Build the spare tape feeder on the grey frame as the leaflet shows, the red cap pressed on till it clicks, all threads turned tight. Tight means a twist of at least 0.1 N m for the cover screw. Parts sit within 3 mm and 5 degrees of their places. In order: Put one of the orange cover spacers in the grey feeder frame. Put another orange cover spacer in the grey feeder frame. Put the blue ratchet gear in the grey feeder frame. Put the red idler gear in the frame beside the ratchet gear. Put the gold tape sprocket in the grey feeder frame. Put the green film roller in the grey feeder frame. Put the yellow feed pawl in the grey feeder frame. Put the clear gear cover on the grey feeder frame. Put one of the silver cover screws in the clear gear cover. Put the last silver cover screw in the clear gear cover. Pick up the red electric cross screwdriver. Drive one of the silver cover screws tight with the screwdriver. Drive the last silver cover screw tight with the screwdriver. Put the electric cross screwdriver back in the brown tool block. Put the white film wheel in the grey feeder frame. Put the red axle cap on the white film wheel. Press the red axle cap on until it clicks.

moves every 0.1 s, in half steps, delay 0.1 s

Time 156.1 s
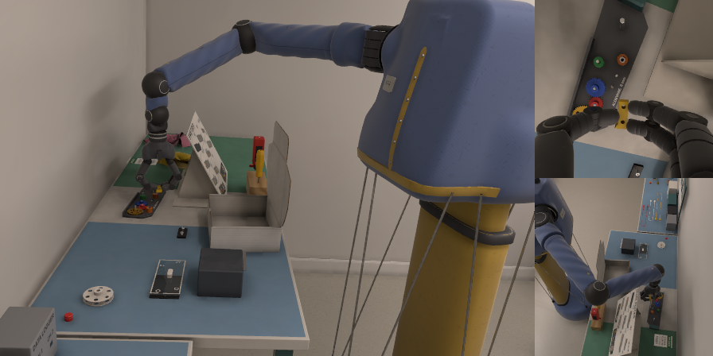C518 R414652643503600500597497524010t500482658i515515660m485515660e481521711

R470512530500536500500
R476518527502532500500
R482522519502524501500
R492524510500512502500
R499524504
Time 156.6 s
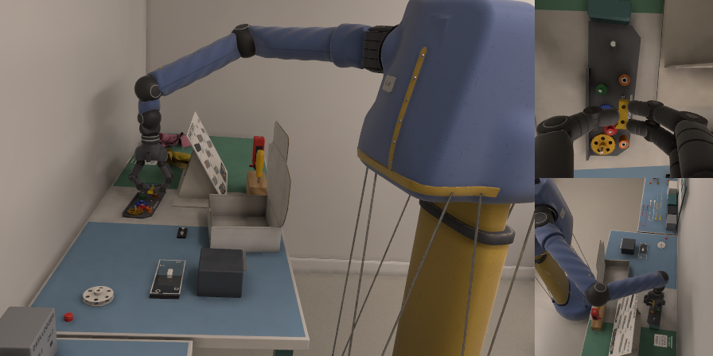C518 R408657649504600500600496500010t500482658i515515660m485515660e480524710

R502518500500502502500
R501512498
R504504499500500500500
R504498499
hold
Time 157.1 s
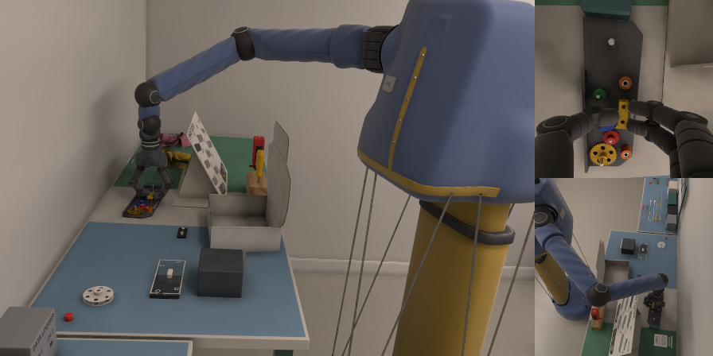C518 R408661650504600500600496499010t500482658i515515660m485515660e480527709

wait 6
R502498500
R503502497
R503504497e491502490
R504506499
R504504499
hold
